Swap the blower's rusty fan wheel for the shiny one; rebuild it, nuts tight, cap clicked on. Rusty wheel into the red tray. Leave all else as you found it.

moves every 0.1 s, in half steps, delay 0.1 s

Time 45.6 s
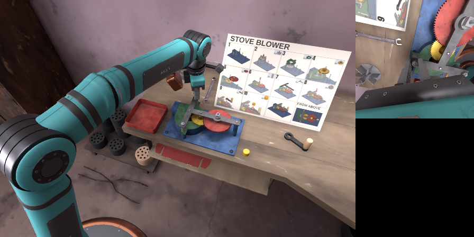C551 R507672419500600500499500400020

R500498498500654500500
R499498498500654500500
R499498498500654500500
R499496498500652500500
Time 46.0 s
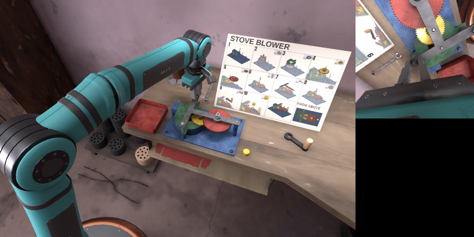C551 R507672419500600500420500440020

R498496499500652500500
R498496499501652498500
R498498500500654498500
R498498498500654498500
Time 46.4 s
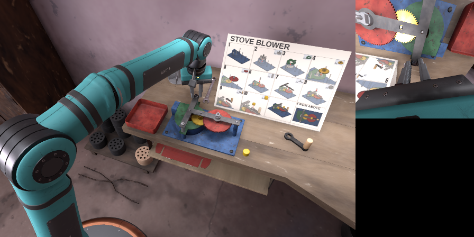C551 R507672419500600500400500506020

R500498498500654500500
R499498498500652500500
R499498498500652500500
R499498499500652500500
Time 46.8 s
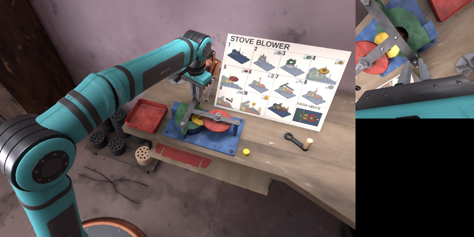C551 R507672419500600500444500583020

R498498499500654500500
R498496499500654500500
R500496500500654500500
R500496498500652500500
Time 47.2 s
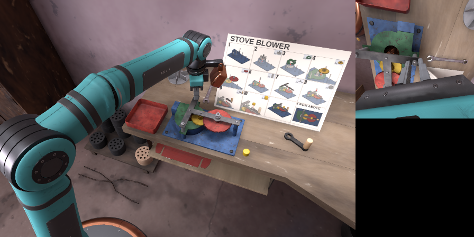C551 R507672419500600501522500598020

R500498498500652500500
R499498498498650501500
R499498498498642501500
R499498499499626501500
